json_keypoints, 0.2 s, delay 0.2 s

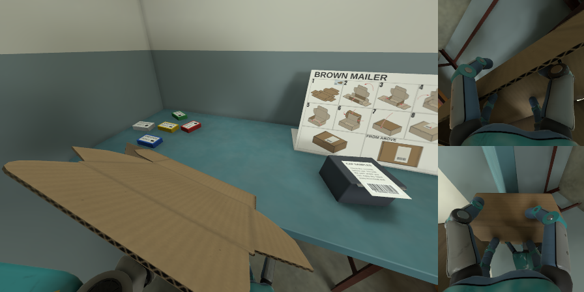R 283 49 799, 86 46 -22, -51 74 -45, 100, tips 0 -62 123, 39 0 123, 0 51 123, -40 0 122. L 330 188 755, 93 2 -37, -2 100 -2, 80, tips 0 48 123, 47 0 123, 0 -46 123, -60 0 122. Base. Head 21 35. Camera 155 31 1117, 77 29 -56, 35 -94 0
{"right": {"points": [179.8, -5.8, 825.7, 313.5, 4.9, 825.8, 252.5, 93.5, 772.2], "thumb": [0.0, -62.4, 123.4], "index": [38.9, 0.0, 122.8], "middle": [0.0, 51.2, 123.2], "ring": [-40.1, 0.0, 122.4]}, "left": {"points": [218.2, 185.9, 799.0, 328.6, 238.0, 754.2, 331.0, 137.7, 755.8], "thumb": [0.0, 47.6, 122.8], "index": [46.7, 0.0, 123.1], "middle": [0.0, -46.1, 122.9], "ring": [-59.8, 0.0, 122.4]}, "base": [0.0, 0.0, 0.000], "head": [0.361, 0.603]}

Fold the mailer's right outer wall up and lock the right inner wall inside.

{"right": {"points": [197.2, -19.9, 841.5, 328.5, 7.5, 840.9, 257.1, 86.9, 786.8], "thumb": [0.0, -62.2, 123.4], "index": [39.2, 0.0, 124.0], "middle": [0.0, 50.8, 123.2], "ring": [-38.2, 0.0, 124.9]}, "left": {"points": [234.9, 187.9, 800.4, 344.5, 239.6, 754.1, 347.2, 140.7, 755.5], "thumb": [0.0, 46.1, 123.4], "index": [46.7, 0.0, 123.4], "middle": [0.0, -46.6, 123.4], "ring": [-40.6, 0.0, 123.6]}, "head": [0.360, 0.604]}
